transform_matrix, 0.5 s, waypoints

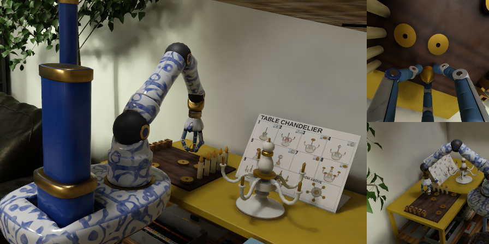R 572 152 77, 1 0 -100, 7 100 0, 24, tips 0 -21 146, 17 10 146, -17 9 146. Base. Camera -631 -772 582, 75 62 -25, 65 -76 7
matrix: -0.997 0.072 0.007 0.572 0.072 0.997 0.001 0.152 -0.007 0.002 -1.000 0.077; gripper: 0.024; thumb: 0.000 -0.021 0.146; index: 0.017 0.010 0.146; middle: -0.017 0.009 0.146
base: 0.000 0.000 0.000

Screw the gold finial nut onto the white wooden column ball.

matrix: -0.986 -0.164 -0.003 0.520 -0.164 0.986 0.001 -0.004 0.003 0.001 -1.000 0.171; gripper: 0.009; thumb: 0.000 -0.009 0.141; index: 0.002 0.001 0.138; middle: -0.002 0.001 0.139
